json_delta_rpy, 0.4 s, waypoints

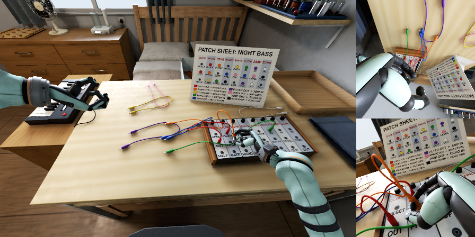R 459 -236 884, 41 78 -47, 89 -46 0, 2, tips 15 29 90, 16 47 91, 6 38 52. L 500 194 1093, 78 -62 2, 37 50 78, 12, tips 15 -22 90, 14 -57 92, 6 -37 62. Base. Head -3 38. Camera 172 -4 1318, 67 -4 -74, -5 -100 1

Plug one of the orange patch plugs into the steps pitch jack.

{"right": {"position": {"x": -0.7, "y": 4.3, "z": -3.5}, "rotation": {"roll": 0.9, "pitch": -1.5, "yaw": 0.0}, "grip": 0.00, "thumb": {"thumb_x": 0.3, "thumb_y": 7.7, "thumb_z": -3.5}, "index": {"index_x": 1.6, "index_y": -8.1, "index_z": -5.0}, "middle": {"middle_x": 0.0, "middle_y": -0.8, "middle_z": 0.6}}, "left": {"position": {"x": 0.1, "y": -0.1, "z": 0.0}, "thumb": {"thumb_x": 0.6, "thumb_y": 0.4, "thumb_z": 0.4}, "index": {"index_x": 0.4, "index_y": -0.7, "index_z": 0.0}, "middle": {"middle_x": 0.0, "middle_y": 0.1, "middle_z": -0.4}}, "base": {"forward": 0.0, "left": 0.1, "turn_left": 0.0}, "head": {"pan": 0.1, "tilt": 0.0}}
